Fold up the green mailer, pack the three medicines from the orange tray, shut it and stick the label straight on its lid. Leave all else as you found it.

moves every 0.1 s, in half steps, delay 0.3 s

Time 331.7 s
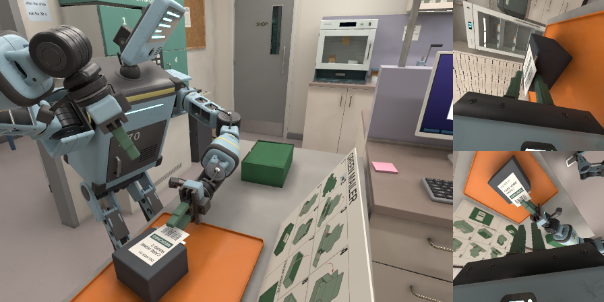C523 R453556377533593518446503584013e362532376 L466606377460514409506599513020e502581501

hold
hold
hold
hold
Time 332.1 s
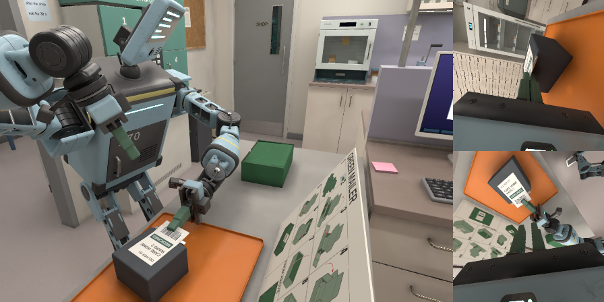C523 R453556377533593518446503584013e362532376 L466606377460513409506599512000e502581501

hold
L499490497
L497480497
L495470496
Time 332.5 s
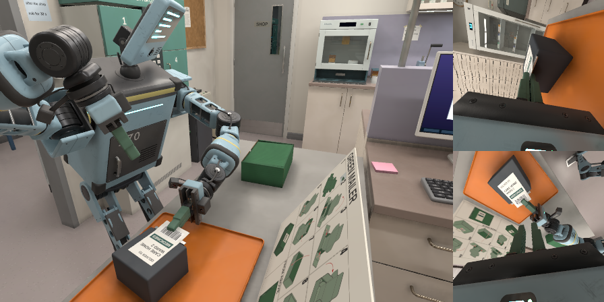C523 R453556377533593518446503584013e362532376 L466606377460513409506599512000e502581501

L495470496
L496466494
L495462492503500499500
L493454491508500496500
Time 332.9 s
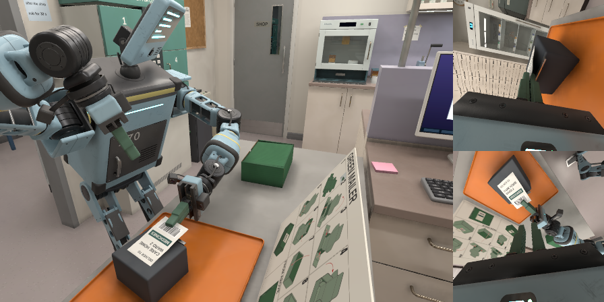C523 R453556377533593518446503584013e362532376 L466602376460514409505599513000e502578500

L493448491513500494500
L495434496520502492500
L499426502525500490500
L519426518526482488500
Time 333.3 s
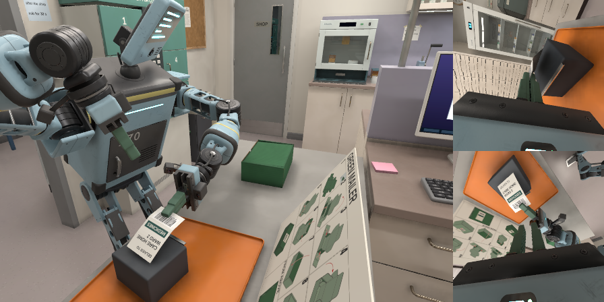C523 R453556377533593518446503584013e362532376 L464593374461518410507598516000e502569498

L536438535523464489500
L551466547513452494500
L556496551503446497500
R512516507 L559514554498442499500
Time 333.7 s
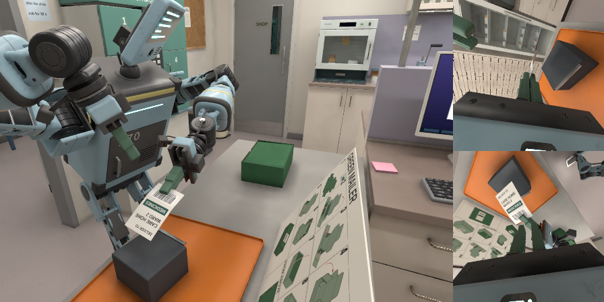C523 R453556377533593518446502584013e362532376 L467578376470535411512594533000e497538497

R533544521 L566514559494436498500
R549568533 L567514566494432498500e517518511
R556574540 L568514568494430498500e503508499
R556576540 L568514570493430497500e492502488
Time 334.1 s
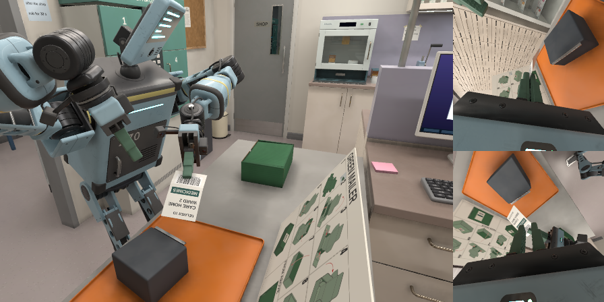C523 R454558378533593518446503584013e362532376 L479576388508537408498593537000e502531506

R554578537 L566518574494430498500
R554572537 L552512560495442496500
R554576539 L527512531498468499500
R546560532e542508503 L508504507
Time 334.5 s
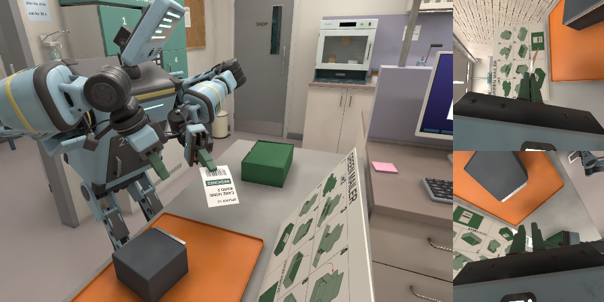C523 R466574386532593518446502584013e370535374 L493579403553532421482595527000e504534507

R524532515 L500500500500498500500
L498500499
R498498499
hold
